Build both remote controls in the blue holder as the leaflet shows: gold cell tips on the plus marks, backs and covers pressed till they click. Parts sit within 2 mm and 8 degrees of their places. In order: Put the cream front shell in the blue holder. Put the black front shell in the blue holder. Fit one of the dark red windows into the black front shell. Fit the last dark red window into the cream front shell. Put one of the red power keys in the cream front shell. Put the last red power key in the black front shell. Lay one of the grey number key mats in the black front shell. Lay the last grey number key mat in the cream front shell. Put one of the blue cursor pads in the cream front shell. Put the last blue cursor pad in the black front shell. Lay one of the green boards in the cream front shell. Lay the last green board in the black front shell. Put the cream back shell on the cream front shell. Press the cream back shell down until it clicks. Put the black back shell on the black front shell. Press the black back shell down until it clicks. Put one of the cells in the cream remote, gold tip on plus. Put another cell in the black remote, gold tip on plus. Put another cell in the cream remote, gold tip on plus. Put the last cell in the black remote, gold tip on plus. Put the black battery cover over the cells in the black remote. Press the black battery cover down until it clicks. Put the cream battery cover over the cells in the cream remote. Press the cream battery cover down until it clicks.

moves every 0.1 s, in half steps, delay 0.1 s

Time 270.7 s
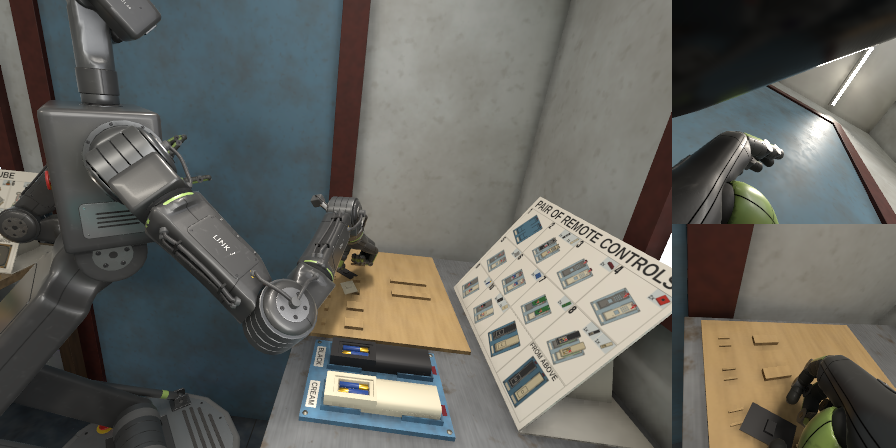C520 R515603455483597516570501571022t517521607i517573608m506543574r491540566l479539559e484577360 L408544483582451529549587508096t515512623i521394624m504394625r487393622l472396602e308587459

hold
R494512505
R489526509
R491526508
R497518503
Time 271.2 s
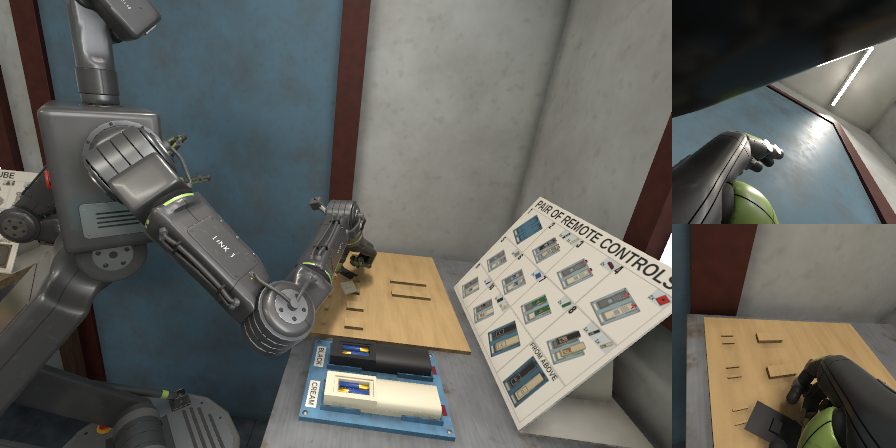C520 R513606456483597516570501572022t517521607i517573608m506543574r491540566l479539559e482578361 L408544483582451529549587508096t515512623i521394624m504394625r487393622l472396602e308587459

R500510500
R501506502
hold
R498500501
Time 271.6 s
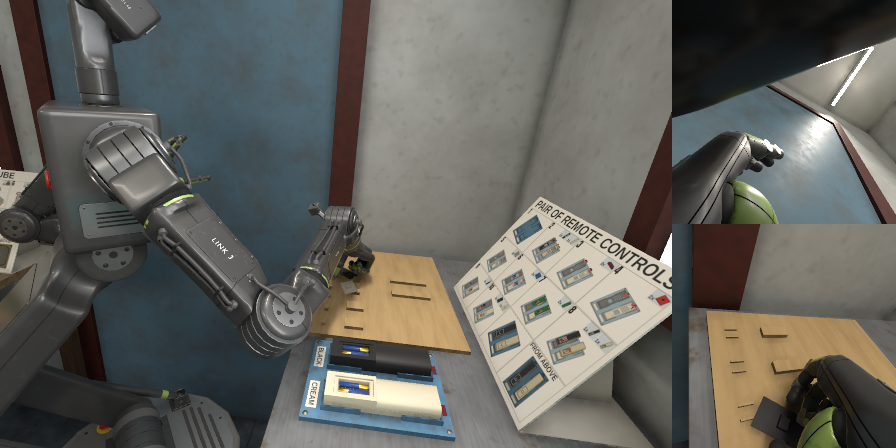C520 R513608456483597516570501571022t517521607i517573608m506543574r491540566l479539559e482579361 L408544483582451529549587508096t515512623i521394624m504394625r487393622l472396602e308587459

hold
hold
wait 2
Rt500505500i500495500
hold
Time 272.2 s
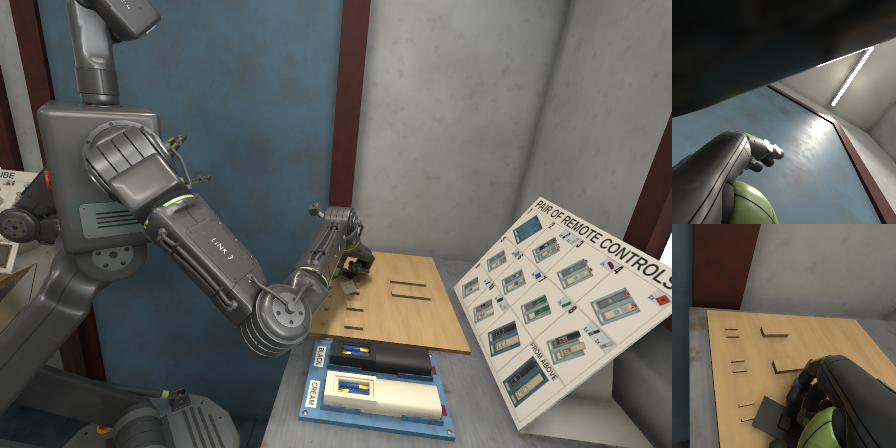C520 R513608456483597516570501571020t517522607i517572608m506543574r491540566l479539559e482579360 L408544483582451529549587508096t515512623i521394624m504394625r487393622l472396602e308587459

Ri500495500
Rt500502500i501495500
Ri500495500
Rt500499499i500498499r500500499
